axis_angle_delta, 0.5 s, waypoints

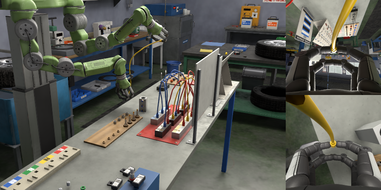R 438 211 60, 6 23 -97, 96 -27 0, 9, tips 17 -12 131, 18 13 131, -18 4 129, -18 -6 129. L 611 383 428, 22 75 -63, -96 28 0, 9, tips 20 13 130, 18 -12 130, -18 -5 129, -18 5 128. Base. Camera 1338 -1328 720, -43 84 -34, 89 45 1

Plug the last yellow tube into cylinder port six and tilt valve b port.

right position: 0.0 -2.8 1.8; rotation: -0.15 0.02 -0.99 5.7; gripper: 0.0; thumb: 0.1 1.9 -1.4; index: -0.1 -3.0 -2.5; middle: 0.0 -2.6 -2.3; ring: 0.0 2.6 -2.2
left position: 3.0 -2.3 -3.8; rotation: -0.61 0.07 0.79 21.8; gripper: 0.0; thumb: -0.2 -1.8 -1.3; index: -0.1 2.7 -2.2; middle: 0.0 2.4 -2.1; ring: 0.0 -2.4 -2.0
base: 0.0 0.0 0.0
